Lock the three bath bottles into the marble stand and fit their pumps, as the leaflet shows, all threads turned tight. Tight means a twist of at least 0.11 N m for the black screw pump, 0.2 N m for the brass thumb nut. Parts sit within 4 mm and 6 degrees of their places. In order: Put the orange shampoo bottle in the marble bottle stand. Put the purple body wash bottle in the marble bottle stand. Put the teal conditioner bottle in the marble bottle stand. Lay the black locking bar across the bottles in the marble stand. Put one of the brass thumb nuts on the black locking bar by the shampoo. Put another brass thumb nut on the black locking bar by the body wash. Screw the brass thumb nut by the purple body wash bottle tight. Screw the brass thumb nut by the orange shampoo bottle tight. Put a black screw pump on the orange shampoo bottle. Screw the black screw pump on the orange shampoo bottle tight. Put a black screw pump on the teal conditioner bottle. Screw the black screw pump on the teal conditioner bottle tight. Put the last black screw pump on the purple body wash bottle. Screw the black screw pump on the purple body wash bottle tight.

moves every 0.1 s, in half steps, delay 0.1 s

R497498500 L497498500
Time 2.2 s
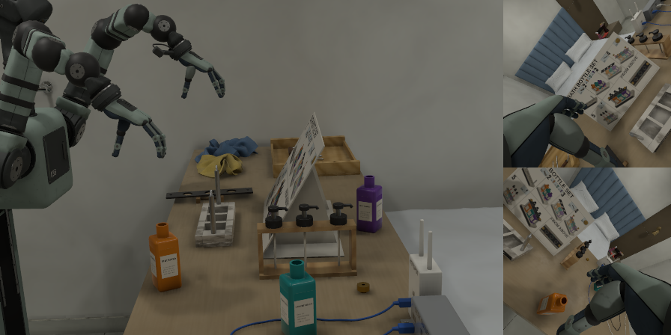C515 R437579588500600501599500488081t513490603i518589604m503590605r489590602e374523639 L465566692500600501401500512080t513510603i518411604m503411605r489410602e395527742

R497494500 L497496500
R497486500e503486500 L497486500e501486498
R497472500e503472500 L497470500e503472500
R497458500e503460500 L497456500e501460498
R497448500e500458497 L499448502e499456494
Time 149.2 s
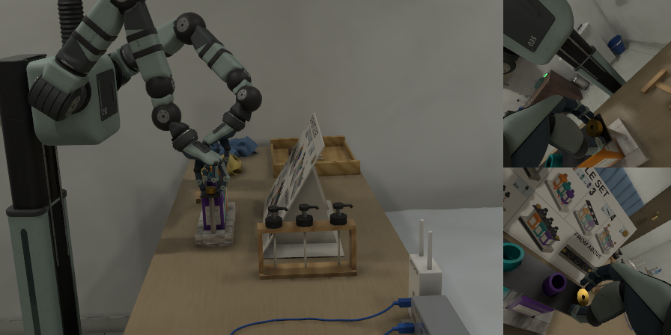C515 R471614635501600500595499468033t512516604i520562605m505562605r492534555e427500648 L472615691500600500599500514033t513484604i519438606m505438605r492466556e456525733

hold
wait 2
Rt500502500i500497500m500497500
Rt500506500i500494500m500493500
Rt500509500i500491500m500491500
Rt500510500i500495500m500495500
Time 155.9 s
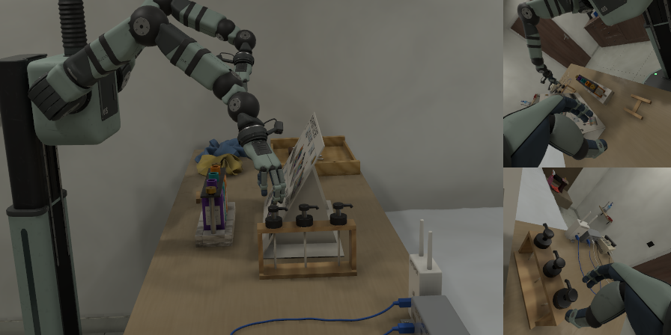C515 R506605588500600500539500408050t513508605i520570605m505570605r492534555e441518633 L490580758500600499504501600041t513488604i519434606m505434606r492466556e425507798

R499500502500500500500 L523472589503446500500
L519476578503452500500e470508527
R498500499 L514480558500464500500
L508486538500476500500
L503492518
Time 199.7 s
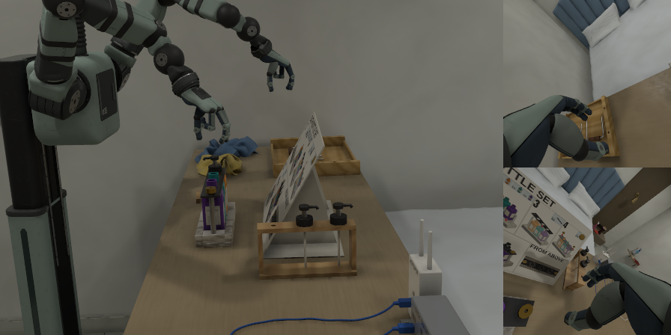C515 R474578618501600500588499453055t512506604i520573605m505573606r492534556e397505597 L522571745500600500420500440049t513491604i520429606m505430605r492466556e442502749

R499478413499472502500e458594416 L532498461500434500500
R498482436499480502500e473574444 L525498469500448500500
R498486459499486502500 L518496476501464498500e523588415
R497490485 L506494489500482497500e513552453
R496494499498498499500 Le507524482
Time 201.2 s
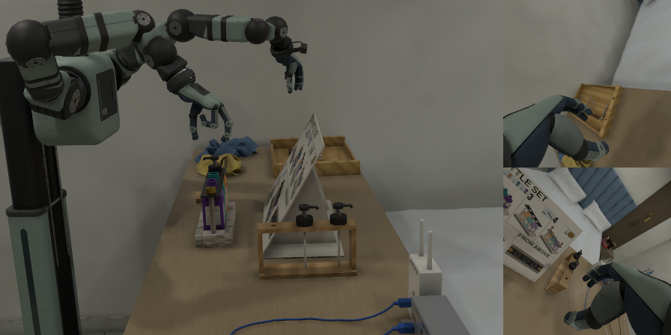C515 R475574600500600500596500471055t512506604i520573605m505573606r492534556e389521584 L530571736500600500456500410049t513491604i520429606m505430605r492466556e451522725

B500499500
B501495500
B502489500
B503483500
B505477500
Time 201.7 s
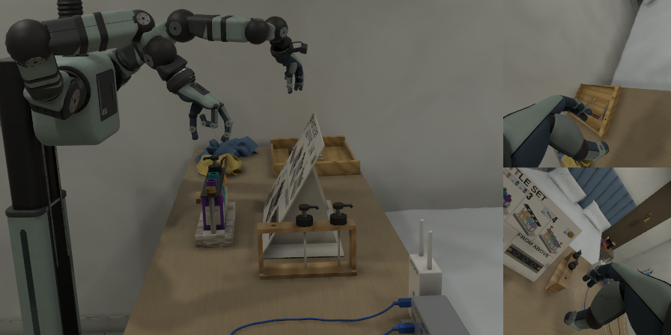C515 R475573598500600500596500471055t512506604i520573605m505573606r492534556e390521580 L530571734500600500456500410049t513491604i520429606m505430605r492466556e452522721

B506471500
B507465500
B507461500
B508456500
B509452500
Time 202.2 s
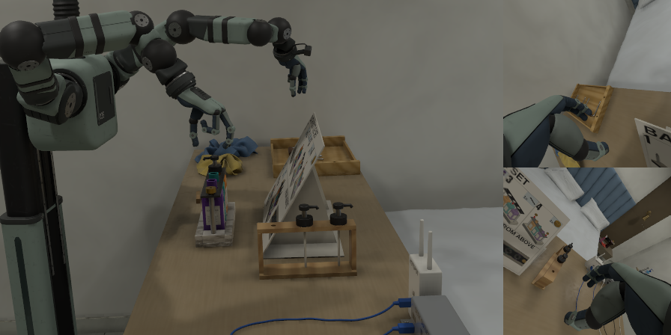C515 R476574580500600500596500471055t512506604i520573605m505573606r492534556e391521561 L531571715500600500456500410049t513491604i520429606m505430605r492466556e453522702

B510449500
B511445500
B512442500
B512439500
B512438500
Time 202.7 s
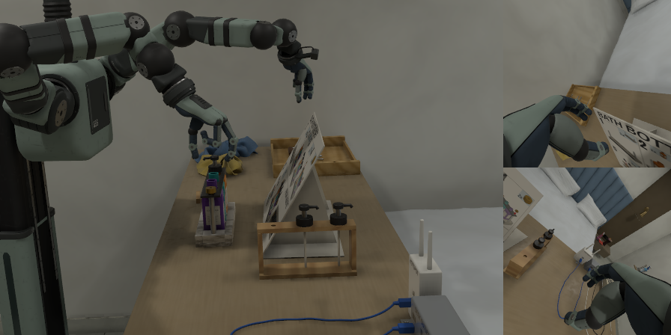C515 R479574551500600500596500471055t512506604i520573605m505573606r492534556e394521531 L534571686500600500456500410049t513491604i520429606m505430605r492466556e455522672

B512436500
B513435500
B513435500
B513435500
B512437501
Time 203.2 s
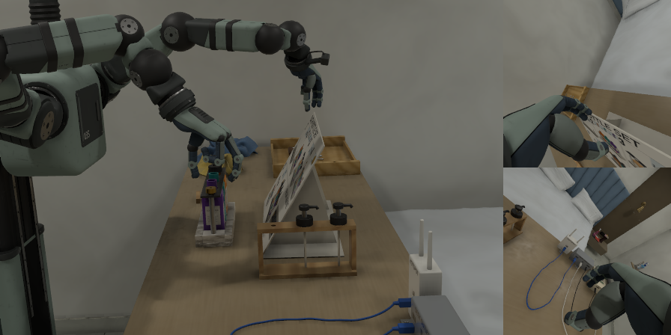C515 R481574516500600500596500471055t512506604i520573605m505573606r492534556e396521496 L536571652500600500456500410049t513491604i520429606m505430605r492466556e458522638

B512438501
B512440500
B511443500
B511445500
B510449500
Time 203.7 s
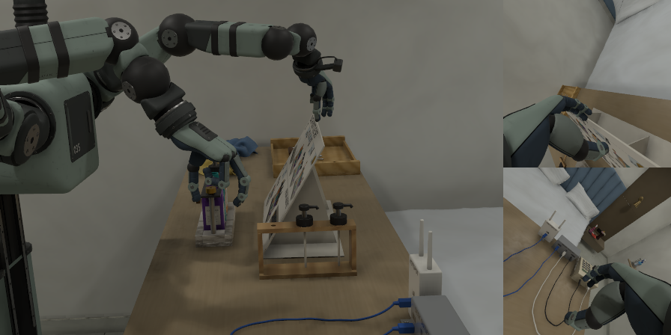C515 R484574484500600500596500471055t512506604i520573605m505573606r492534556e399521465 L539571620500600500456500410049t513491604i520429606m505430605r492466556e460522606

B509453500
B508457500
B507462500
B507467500
B506473500
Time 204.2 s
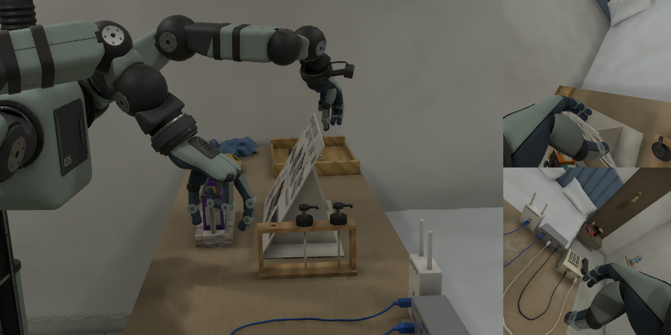C515 R486574461500600500596500471055t512506604i520573605m505573606r492534556e400521443 L540571596500600500456500410049t513491604i520429606m505430605r492466556e462522584

B504478500
B503484500
B502490500
hold
hold
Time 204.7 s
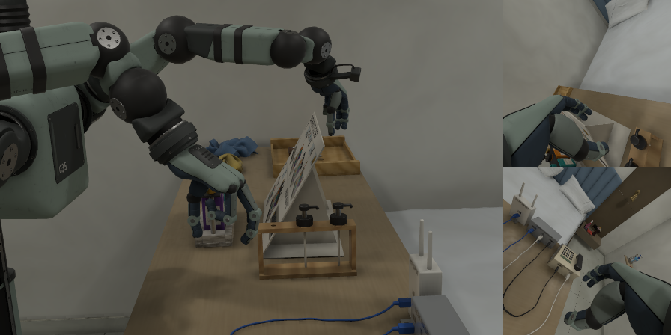C515 R486574451500600500596500471055t512506604i520573605m505573606r492534556e401521435 L541571587500600500456500410049t513491604i520429606m505430605r492466556e463522577

hold
L497512503
L500528497
L498552496
L497572500
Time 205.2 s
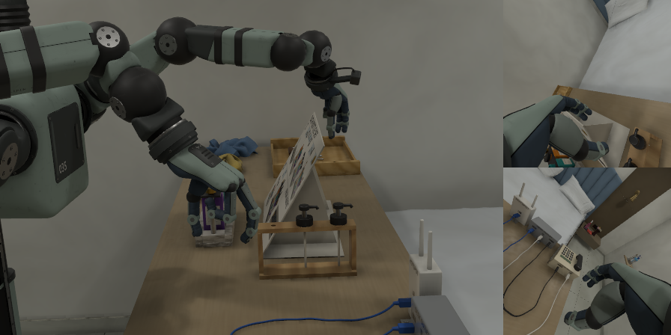C515 R486574452500600500596500471055t512506604i520573605m505573606r492534556e401521435 L542575587500600500456500410049t513491604i520429606m505430605r492466556e464524577

L496588505
L496594507
L496592505
L496582502
L497562500
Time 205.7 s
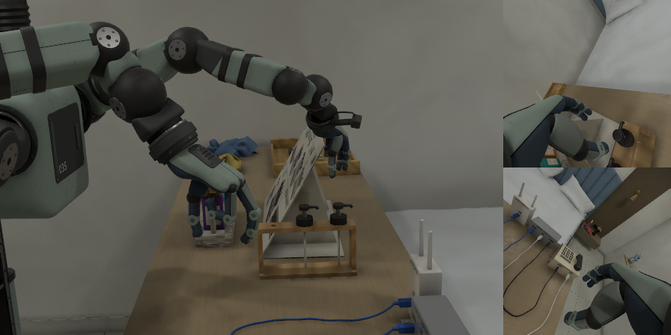C515 R486574452500600500596500471055t512506604i520573605m505573606r492534556e401521435 L541598587500600500456500410049t513491604i520429606m505430605r492466556e468531581

L497538503
L497518503
hold
L496500502
hold
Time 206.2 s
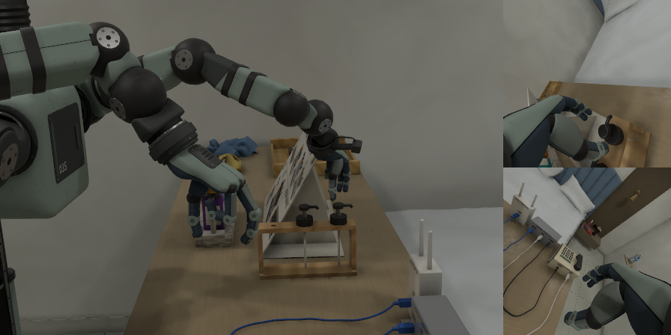C515 R486574452500600500596500471055t512506604i520573605m505573606r492534556e401521435 L542606587500600500456500410049t513491604i520429606m505430605r492466556e470533581

L496502502
L499512502
L498528499
L498544499500502500500
L497552500
L497546503
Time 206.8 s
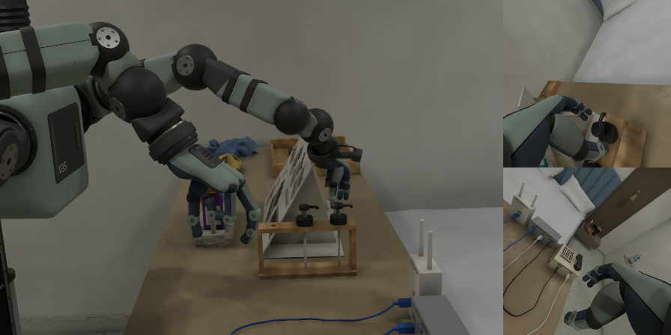C515 R486574452500600500596500471055t512506604i520573605m505573606r492534556e401521435 L542613586500600500456500410049t513491604i520429606m505430605r492466556e471539581

L497534503
L497518503500500500500
hold
hold
hold
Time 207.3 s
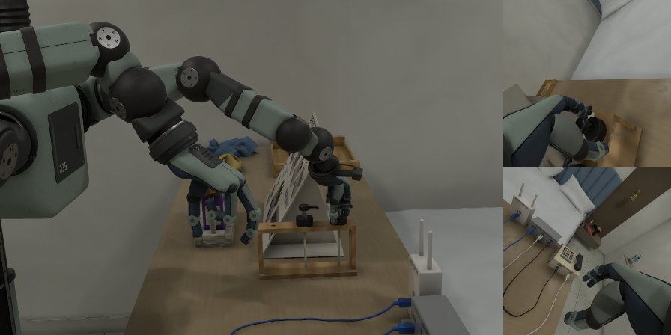C515 R486574452500600500596500471055t512506604i520573605m505573606r492534556e401521435 L542619586500600500456500410049t513491604i520429606m505430605r492466556e472542580

hold
hold
L496498502
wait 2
L497498503
hold
Lt500497500m500502500
Lt500494500i500504500m500505500
Lt500490500i500507500m500509500
Lt500489500i500510500m500511500
Lt500489500i500511500m500511500
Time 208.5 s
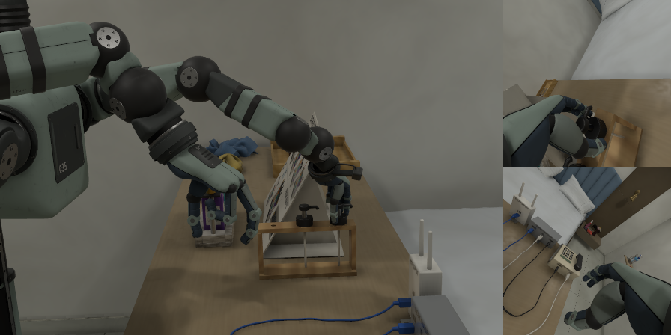C515 R486574452500600500596500471055t512506604i520573605m505573606r492534556e401521435 L542619586500600500456500410033t513483605i520436606m505438606r492466556e472542580

Lt500499500i500509500m500501500
Lt500494498i500502499m500504498r500500499
Lt501485496i499504498m500507497r500500497
hold
Lt501484496i499506498m500509497
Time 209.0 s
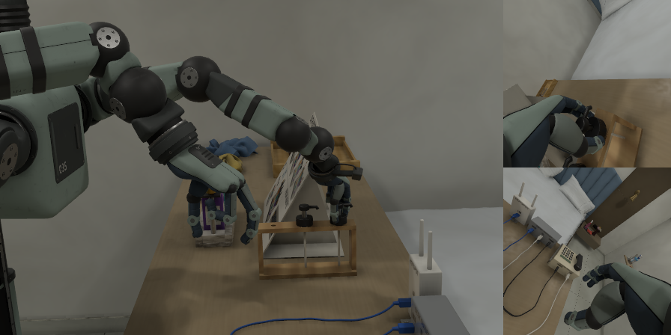C515 R486574452500600500596500471055t512506604i520573605m505573606r492534556e401521435 L542619586500600500456500410029t513482604i519440605m505440605r492466553e472542580

Lr500500498
Lt501485497i500506499r500500498
Lr500500498
L497494503
L497480503r500500498
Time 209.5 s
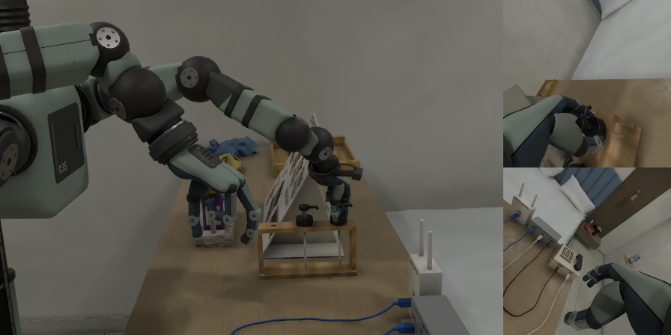C515 R486574452500600500596500471055t512506604i520573605m505573606r492534556e401521435 L542618586500600500456500410029t513481604i520440605m506440605r492466551e472542580

L496458502
L496430502
L497404503r500499498
L496390505
L496386505
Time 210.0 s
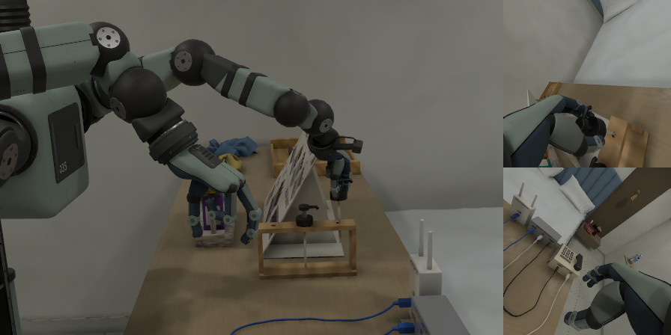C515 R486574452500600500596500471055t512506604i520573605m505573606r492534556e401521435 L542599586500600500456500410029t513481604i520440605m506440605r492465548e468531580

L495386506499504502500
L492388509499510502500r499499499
L489390520500522500500
L483394530500536500500
L476410542500552500500
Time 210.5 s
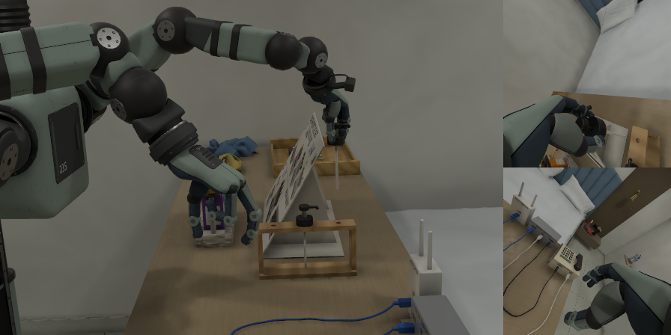C515 R487574451500600500596500471055t512506604i520573605m505573606r492534556e401521435 L540570589500600500442500418029t513481604i520440605m506440605r491464547e460513585

L472426550500562500500
L471450548497568500500
L472468547497570500500t501483496i499507499m499510497
L473484548500570500500t501485496i499506499m499509497
L472492550500570500500t501484496
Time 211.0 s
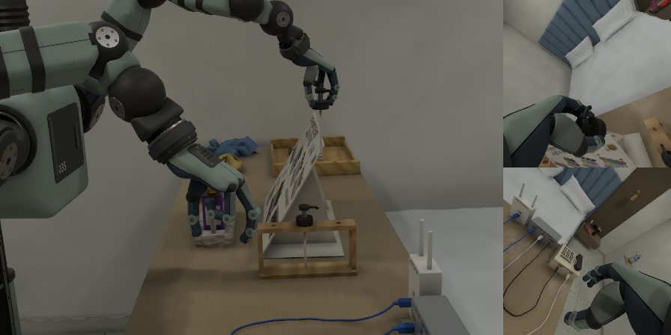C515 R486574452500600500596500471055t512506604i520573605m505573606r492534556e401521435 L533558602499600501406500466029t513481604i520440605m505440605r491464547e444495613

L472498550498570499500t501485496
L471500551498570499500
L471502551500570500500
L471502551500570500500
L472502550500570500500
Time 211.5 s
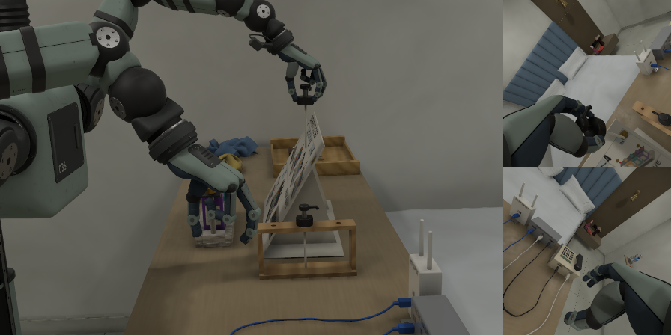C515 R486574452500600500596500471055t512506604i520573605m505573606r492534556e401521435 L526558614500600501404500529029t513481604i520440605m505440605r491464547e434497638

L472500550500570500500
L471502551500570500500t501483496i499507499m500510497
L471502551500570500500t501485497i499506499m500509498
L471502548500570500500t501483496i499507499m500510497
L471502548501570498500t501481495i499508498m500511496
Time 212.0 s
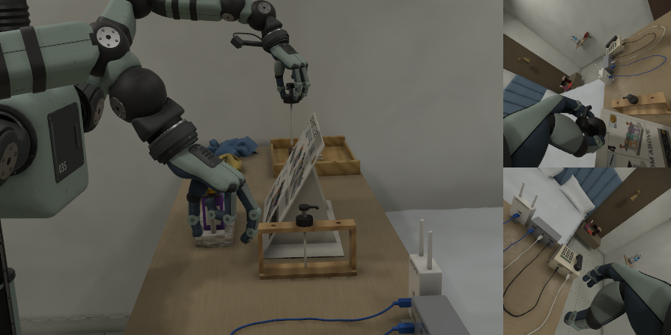C515 R486574452500600500596500471055t512506604i520573605m505573606r492534556e401521435 L519559627501600501440500580029t513481604i519440605m505440606r491464547e433504648

L471502548501570498500t501479494i499509498m500512496
L469502550500570500500
L471504548500570500500
L472508550500570500500
L471524548500570500500
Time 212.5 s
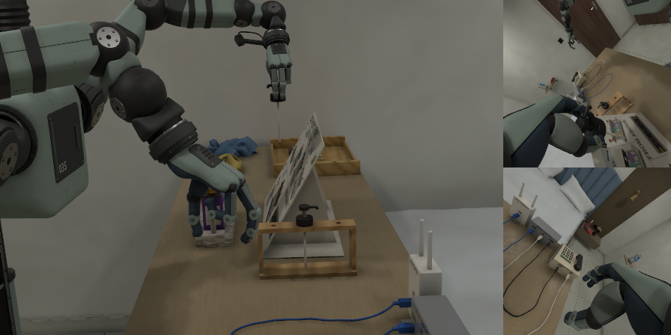C515 R486574452500600500596500471055t512506604i520573605m505573606r492534556e401521435 L512560640502600500501500600028t513481604i519440605m505440605r491464547e442511650

L472544544502566501500
L476568535502550501500
L484582523500532500500t500485496i500506499m500509497
L488572511500516500500
L493548502
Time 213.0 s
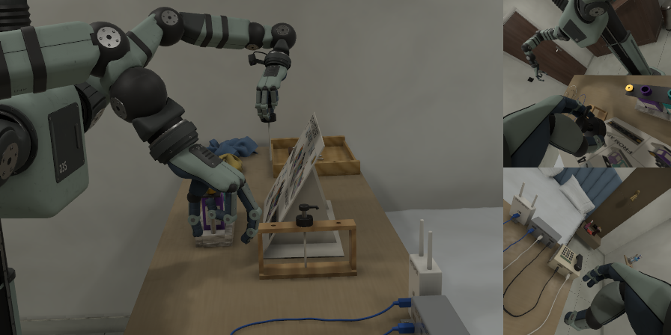C515 R487574452500600500596500471055t512506604i520573605m505573606r492534556e401521435 L508577648502600500540499592029t513481604i520440605m505440605r491464547e449520651

L497522497
L497506497
hold
hold
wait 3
L498498496
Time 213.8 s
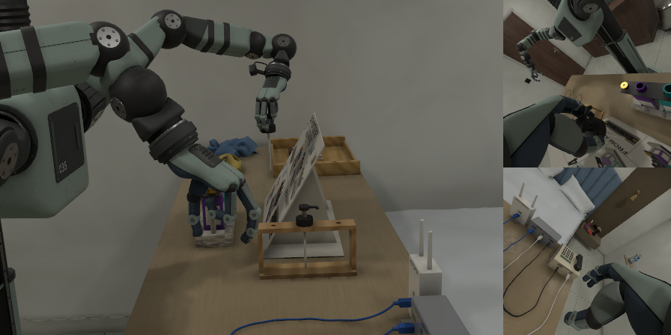C515 R486574452500600500596500471055t512506604i520573605m505573606r492534556e401521435 L507580648502600500540499592029t513481604i520440605m505440605r491464547e449521651

hold
hold
hold
L497498500 B499500500
B492502500
B479505500
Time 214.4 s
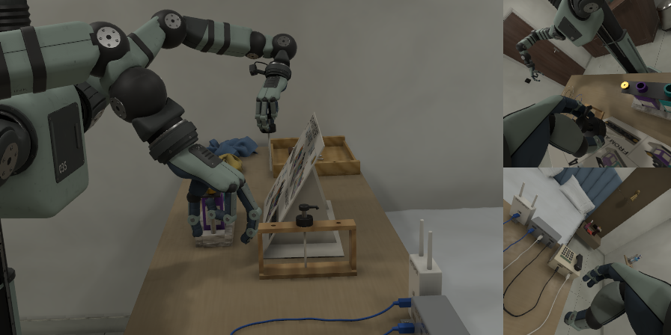C515 R486574452500600500596500471055t512506604i520573605m505573606r492534556e400521435 L507580648502600500540499592029t513481604i520440605m505440605r491464547e448521651

B463510500
B451513500
B445515500
B445516500
B449515499
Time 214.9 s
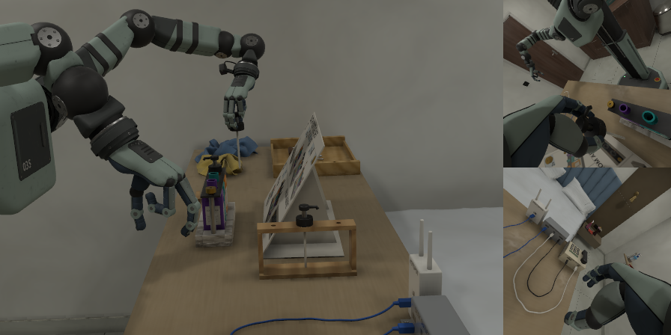C515 R460573462501600500596499471055t512506604i520573605m505573606r492534556e376521445 L482579658502600500540499592029t513481604i520440605m505440605r491464547e425520661

B460511499
B473507500
hold
hold
hold
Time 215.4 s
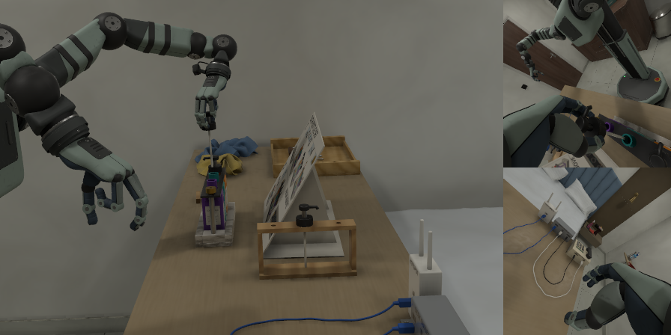C515 R450573467501600500596499471055t512506604i520573605m505573606r492534556e365521450 L471579662502600500540499592029t513481604i520440605m505440605r491464547e414521665

hold
hold
hold
Lt502485496
hold
